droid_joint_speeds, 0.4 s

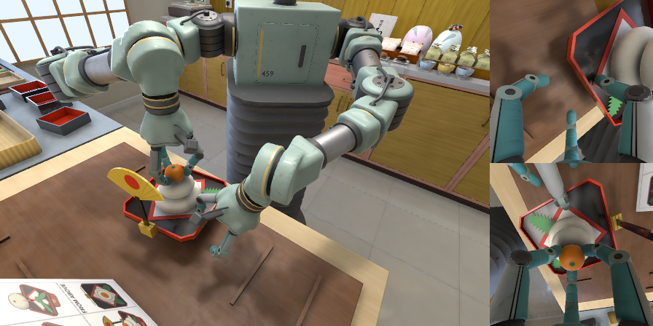R joints 74 56 -60 121 144 -139 -160, 414 -285 163, 1 0 -100, 10 -100 0, 33, tips 0 -24 145, 23 13 145, -19 12 145. L joints 84 -9 -97 53 -88 82 -91, 493 -194 70, -25 -40 -88, -48 -74 47, 79, tips 0 49 147, 41 -23 147, -41 -24 147. Torso joints 334. Base. Camera 816 -183 515, -77 10 -63, 8 100 5

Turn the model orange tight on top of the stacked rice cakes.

[0.00, 0.00, 0.00, 0.00, 0.00, 0.00, 0.00, 0.87, 0.000, 0.000, 0.000, 0.000, 0.000, 0.000, 0.000, 0.000, 0.000, 0.01, 0.15, 0.01, 0.34, -0.05, -0.13, 0.30, 0.45, 0.000, -0.003, 0.000, 0.000, 0.000, 0.000, 0.000, 0.000, 0.000, 0.000, 0.000, 0.000, 0.000]
